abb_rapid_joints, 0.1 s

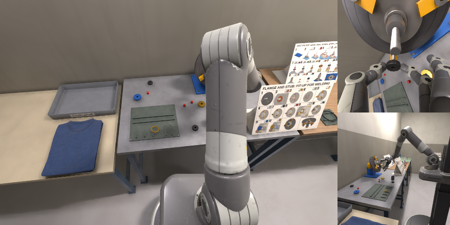R joints -10 43 -42 110 85 76 12, 722 -86 1065, 70 44 -57, -31 -53 -79, 34, tips 0 -31 175, 30 94 176, 0 27 178, -30 94 176. Torso joints 834. Base. Head 0 54. Camera 13 157 1694, 59 0 -81, 0 -100 0
MoveAbsJ [-9.9,42.6,-42.3,109.9,85.1,76.4,12.1], vmax, fine, tool0;
g_MoveTo 34.0;
Set_thumb [0.0,-30.8,175.4];
Set_index [30.3,94.3,175.9];
Set_middle [0.0,26.6,177.8];
Set_ring [-30.3,94.4,175.8];
Set_torso [833.6];
Set_base [0.0,0.0,0.0];
Set_head [-0.1,53.9];

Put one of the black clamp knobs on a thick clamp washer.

MoveAbsJ [-10.2,42.8,-42.8,108.9,84.2,75.6,14.1], vmax, fine, tool0;
g_MoveTo 19.2;
Set_thumb [0.0,-19.7,172.5];
Set_index [30.3,94.4,175.8];
Set_middle [0.0,9.4,172.6];
Set_ring [-30.3,94.5,175.7];
Set_base [-0.1,0.0,0.0];
